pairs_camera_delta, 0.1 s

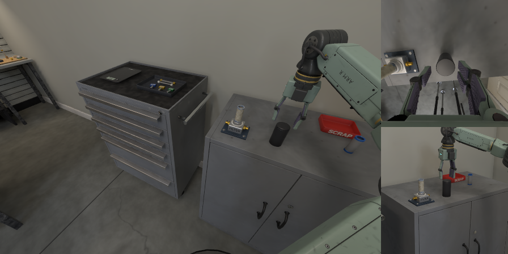R 347 -29 567, 1 75 66, 83 36 -43, 60. Camera 459, 0 -77 -64

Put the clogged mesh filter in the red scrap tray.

position x=-21 y=-35 z=-20 rotation rx=+10.5 ry=+1.2 rz=-6.1
